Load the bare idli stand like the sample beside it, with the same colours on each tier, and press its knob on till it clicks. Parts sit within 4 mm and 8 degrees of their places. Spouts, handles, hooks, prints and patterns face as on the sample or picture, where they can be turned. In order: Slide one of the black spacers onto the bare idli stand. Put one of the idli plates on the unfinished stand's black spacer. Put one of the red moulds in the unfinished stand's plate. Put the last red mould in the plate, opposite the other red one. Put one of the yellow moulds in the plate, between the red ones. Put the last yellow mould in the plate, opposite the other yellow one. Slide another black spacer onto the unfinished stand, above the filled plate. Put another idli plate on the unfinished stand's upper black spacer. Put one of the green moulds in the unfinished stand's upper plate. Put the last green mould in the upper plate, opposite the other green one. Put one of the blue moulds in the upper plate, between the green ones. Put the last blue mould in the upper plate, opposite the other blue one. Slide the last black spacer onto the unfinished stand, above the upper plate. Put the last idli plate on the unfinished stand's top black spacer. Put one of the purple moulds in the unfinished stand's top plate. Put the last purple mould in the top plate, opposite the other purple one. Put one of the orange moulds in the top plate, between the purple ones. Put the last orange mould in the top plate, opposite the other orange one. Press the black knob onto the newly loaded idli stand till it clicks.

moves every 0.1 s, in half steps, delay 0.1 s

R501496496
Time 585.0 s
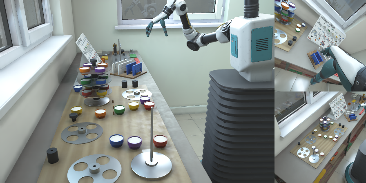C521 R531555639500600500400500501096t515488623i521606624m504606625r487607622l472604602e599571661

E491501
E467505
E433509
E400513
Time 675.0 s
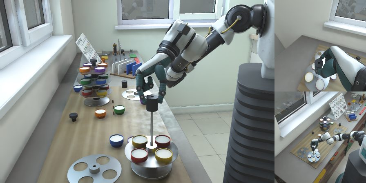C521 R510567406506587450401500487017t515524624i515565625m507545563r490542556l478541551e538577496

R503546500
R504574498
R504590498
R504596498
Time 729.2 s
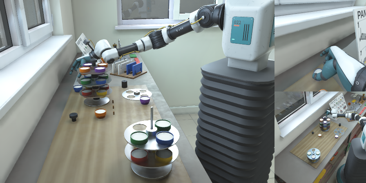C521 R412601574453577457432500573048t515504625i515590626m506544574r490541566l478539559e531555594

R521548486492526509500
R510526490497514505500
R505508495500506502500
hold
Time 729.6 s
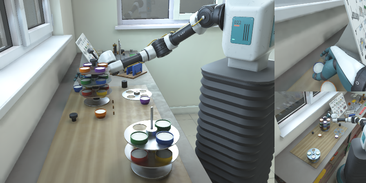C521 R415610572443572461444500583048t515504625i515590626m506544574r490541566l478539559e535566590

hold
hold
R505506497500502500500t500504500i500497500
R505516495498504502500
R503524495498504502500t500504500i500497500
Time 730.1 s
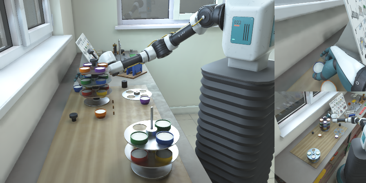C521 R415611572442572462445500583045t515506625i515588626m506544574r490541566l478539559e535567589

R503524495500504500500t500504500i500497500
R503520496i500496500
R502514498t500503500
Rt500503500i500496500
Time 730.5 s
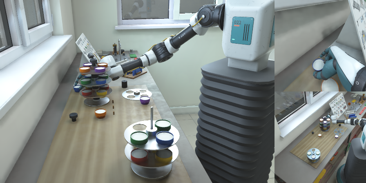C521 R415616572442572463447500585039t515510625i515584626m506544574r490541566l478539559e536572585

Rt500503500i500496500
Rt500503500i499496500
R504496499t500503500i499495500
Rt500504500i500495500
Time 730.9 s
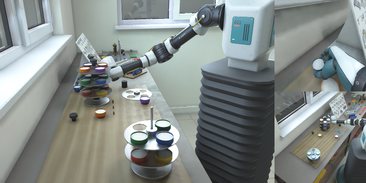C521 R415617572442572463447500585033t515514625i515579626m506544574r490541566l478539559e536572584

Rt500504500i500494500
Rt500502499i500496499
R502488500500500502500t501508499i501491498m500500498r500500498l501500499
R502476500t501514498i502486497m500500497r500500497l501500497
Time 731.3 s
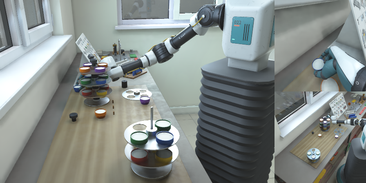C521 R415617572442572463447500585031t515514624i515576625m506544574r490541566l478539559e536572584

R502454502497502505500t501515498m500500497r500500497
R503434505494506511500t501516498i501486498m500500497r500500497l501500498
R507410497490510518500m500500497r500500497l501501498
R512392484486516526500m500500497l500500498
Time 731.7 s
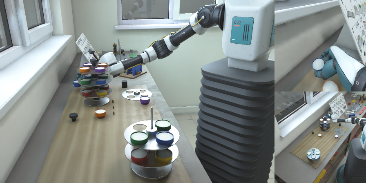C521 R415607572437568462449500586029t515516624i515575625m506544570r490541562l479540556e536568589

R518384465484518529500m500500497r500500497l500500498
R525390450486516528500
R527398440489512524500i502485497m500500497r500501497l500501498
R527412440490508518500
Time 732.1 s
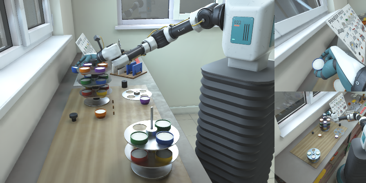C521 R418585565421551465459500591029t515516624i514575625m506544567r490540559l479540554e535555599

R528418434490504516500m500500497r500501498l500501498
R532420427492500517500
R532418417492496519500
R530418408492492519500m500501499r499501499l500501499
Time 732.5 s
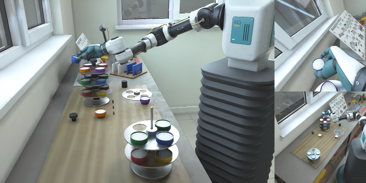C521 R424569551415539464461501592029t515516624i515575625m506544563r490542557l478541551e533552599

R521426398492486519500
R513438390492482519500
R504454382492480519500
R495472376490478516500
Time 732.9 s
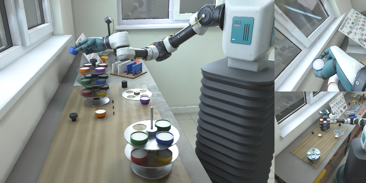C521 R427555531415526454452501588029t515516624i515575625m506545562r489542556l478542551e534570584

R488492375494474511500
R485510376497470505500
R486528381500466500500
R489540385505462495500
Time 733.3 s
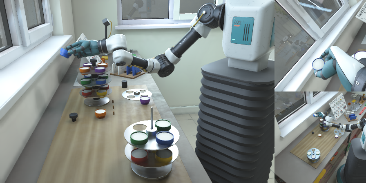C521 R424554505424519438437500578029t515516624i515575625m506545562r489542556l478542551e534584557

R496548391510458490500
R505552397517452487500
R516552403521448486500
R527548412526448485500
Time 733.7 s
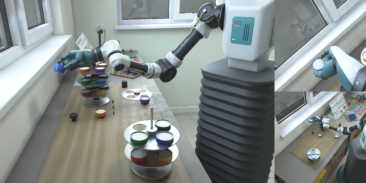C521 R425564482447530421417500556029t515516624i515575625m506545562r489542556l478542551e535586542

R536544418527448487500
R543540421527448489500
R551536425528446492500
R556532426528446494500
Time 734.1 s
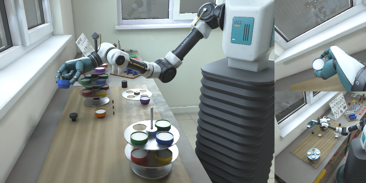C521 R433574464479547414403499523029t515516624i515575625m506545562r489542556l478542551e533584535

R563530425527446498500
R567530424527446499500
R566526428524448503500
R561520435522454505500
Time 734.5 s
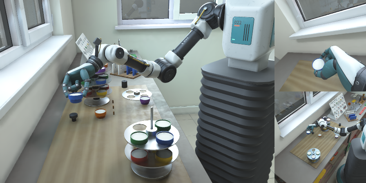C521 R446581449511563423401500486029t515516624i515575625m506545562r489542556l478542551e532581527

R550516447517462506500
R539510459511470504500
R525504477508482502500
R512500490
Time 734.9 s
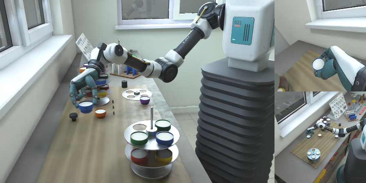C521 R456585439527571435408500462029t515516624i515575625m506545562r489542556l478542551e532578519

hold
hold
hold
B499502499
B496509495
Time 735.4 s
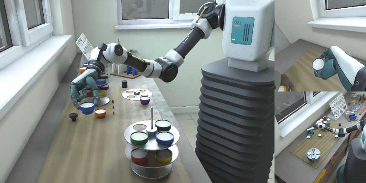C521 R456585438528572436408500460029t515516624i515575625m506545562r489542556l478542551e532578517

B492520490
B488530484
B485539480
B482546477
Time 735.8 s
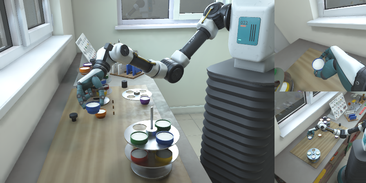C521 R463586440526572435407500464029t515516624i515575625m506545562r489542556l478542551e540578516

B480551474
B479553472
B479554471
B480552472
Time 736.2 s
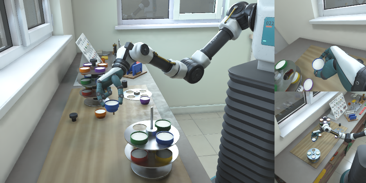C521 R479585443520572433404500471029t515516624i515575625m506545562r489542556l478542551e560578513

B482549475
R500498500 B483543478
B486536481
B489527485
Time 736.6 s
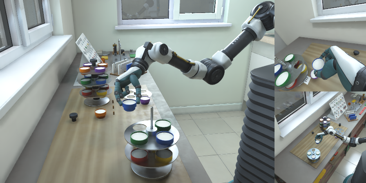C521 R494585443515572432402500478029t515516624i515575625m506545562r489542556l478542551e581578508

B493517491
hold
hold
hold
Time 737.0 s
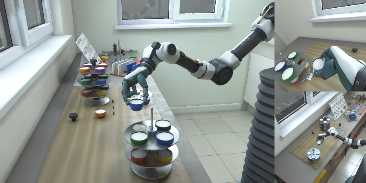C521 R498585444513572432402500481029t515516624i515575625m506545562r489542556l478542551e588578505

R504490482500494500500 B500501500
R510480458500488500500
R514474426500480502500
R512478408500476500500
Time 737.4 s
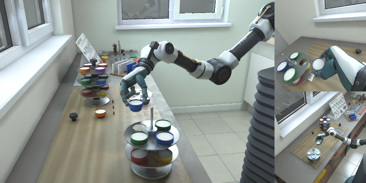C521 R498584439517572432403500475029t515516624i515575625m506545562r489542556l478542551e587576503

R508488402500472500500
R508498408500474500500
R510510430500480502500
R510516454500486502500
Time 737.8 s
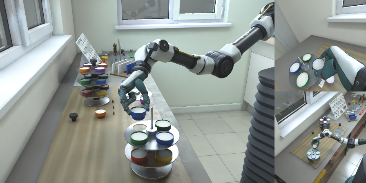C521 R500583420530571437409501458029t515516624i515575625m506545562r489542556l478542551e583565490

R506512478
hold
hold
hold
R504496500
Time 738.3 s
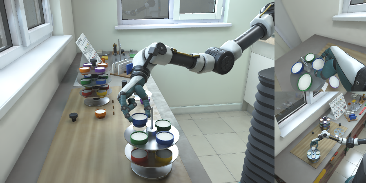C521 R501585416532572438411500454029t515516624i515575625m506545562r489542556l478542551e582560486

hold
R504504500502500500500
R504514500504500500500
R504518500
R502516500
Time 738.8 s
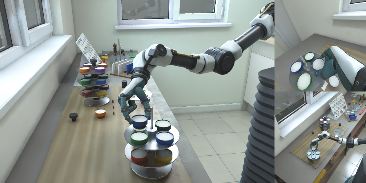C521 R501588416532573439411501454029t515516624i515575625m506545562r489542556l478542551e582560486

R502514500
R502508500
hold
hold
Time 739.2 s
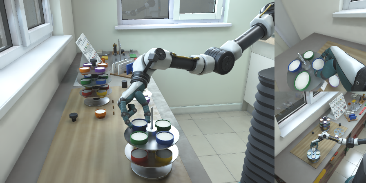C521 R501591416532573439411501454029t515516624i515575625m506545562r489542556l478542551e582560486

hold
hold
R504496500
hold
R506496500
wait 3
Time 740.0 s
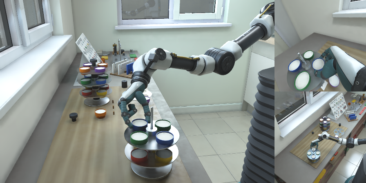C521 R501591416532573439411501454029t515516624i515575625m506545562r489542556l478542551e582560486

Rt501511498i501489498r500501500
R504496500500500502500t500504500i500496500r500501500
Rt500499500i500501500r500499500
Rt500497500i500503500r500499500
R502492500t500496500i500504500
R502490502
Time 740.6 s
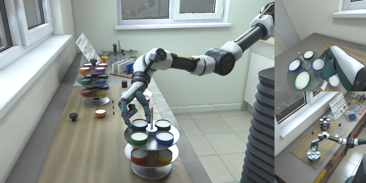C521 R501591416532573439411500454033t515514624i514577625m506545562r490542556l478542551e583561486

R502484506t500499500i500503500m500499504r500499502l500499501
R500482514500502500500t501501500m500498507r500499506l501498505
R496480540500508500500i501501500m500498507r500499506l500498504
R490482568502514502500t500501500m500500506l501499505
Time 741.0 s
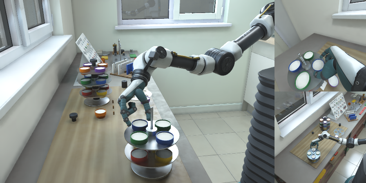C521 R501589417531573439411500454036t515511624i514581625m506544566r490541559l478541552e582561487

R488488598504518502500m500501505r500500502l501499504
R488494616504522502500r500500502l501499504
R488502626504524502500r500500502l500500502
R488504628504524502500r500500502l500500501
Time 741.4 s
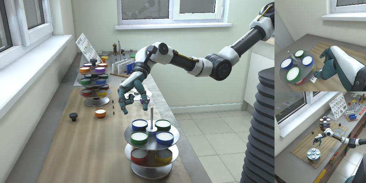C521 R498587435523574437406500466035t515512624i515581626m506544573r490541564l479539558e584571498

R488504628504524500500r500500502
R490504628504524500500
R490508630504524500500
R490508628504524500500
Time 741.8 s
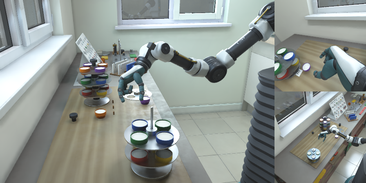C521 R494589461511576436402500483035t515512624i515581626m506544574r490540566l479539559e587578518

R488508626506524500500
R488508628506524500500
R490508626504524500500
R490508628504524500500
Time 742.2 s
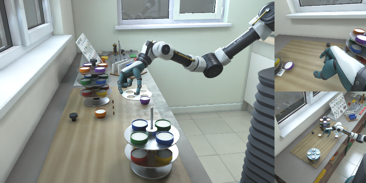C521 R491591487501579438400500499035t515512624i515581626m506544574r490540566l479539559e590578538

R488508628506524500500
R488510628506524500500
R488512626506524500500
R490510624506524500500
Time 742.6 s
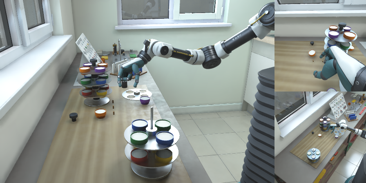C521 R488594514491581441401500516035t515512624i515581626m506544574r490540566l479539559e595572558

R488512626506526500500
R488512626504524500500
R490514628504524498500
R490514626506524498500
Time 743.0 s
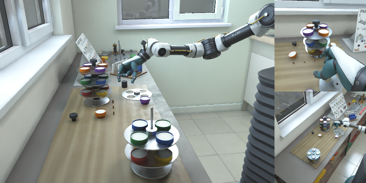C521 R485597539481582447406500533035t515512624i515581626m506544574r490540566l479539559e598563571

R490518624506526498500
R490520622506526498500
R492522612506522498500
R494522600506520498500
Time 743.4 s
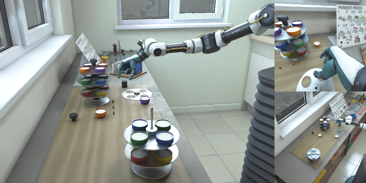C521 R482601565474584453412500548035t515512624i515581626m506544574r490540566l479539559e598558575

R498524576504516498500
R500520554504512498500
R502510526
R504502508
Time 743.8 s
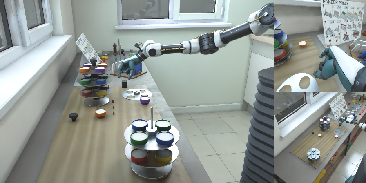C521 R480607582471586458418500558035t515512624i515581626m506544574r490540566l479539559e595559571

hold
hold
R504494498
R504500502500502500500t500505500i500495500
R504512512500504500500
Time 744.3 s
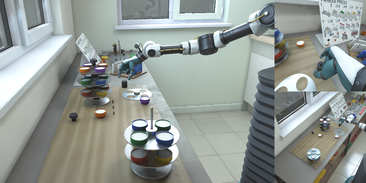C521 R480608584470586459419500559035t515512624i515581626m506544574r490540566l479539559e595559570

R504526516500506500500t500505500i500495500
R504532514t500504500i500495500
R504530506t500504500i500495500
R504522502t500504500i500495500
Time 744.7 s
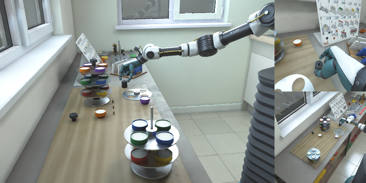C521 R480613587469586460421500561026t515518624i515575626m506544574r490540566l479539559e593561567

R506512498t500504500i500495500
Rt500504500i500494500
Rt500504500i500494500
Rt500504500i500494500
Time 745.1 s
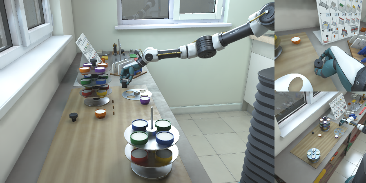C521 R480617587469586460421500561018t515523624i515568626m506544574r490540566l479539559e591561564

Rt500504499i500495499
Rt500511498i501490497m500500498r500500497l500501498
Rt501517495i502484494m500500497l501500497
Rt502518495m500500497r500500497l501501497
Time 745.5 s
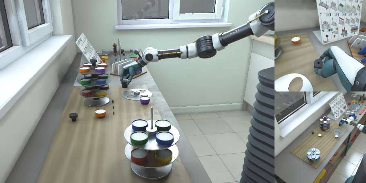C521 R480617587469586460421500561016t515524625i515566626m506544573r490540565l478539559e591561564

Rt502519495i503483495m500500497r500500497l501501498
Rm500500497r500500497l500500498
R506492496m500500497r500500497l500500498
Rm500500497r500501497l500500498
